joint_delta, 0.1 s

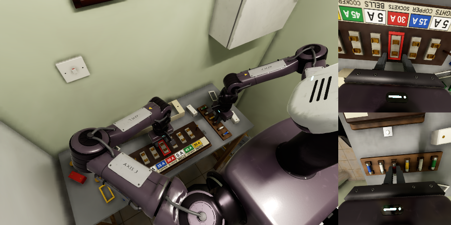R joints 98 51 -123 116 -63 -7 -118, 394 -220 896, 0 0 -100, 100 0 0, 9. L joints 94 33 -113 107 -69 -3 163, 429 123 914, 0 0 -100, 0 100 0, 43. Torso joints 791. Base. Camera 83 298 1734, 48 -30 -82, -51 -86 2

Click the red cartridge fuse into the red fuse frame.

R536494528505459542535491 L544516506527479535487540 T499 B500500500
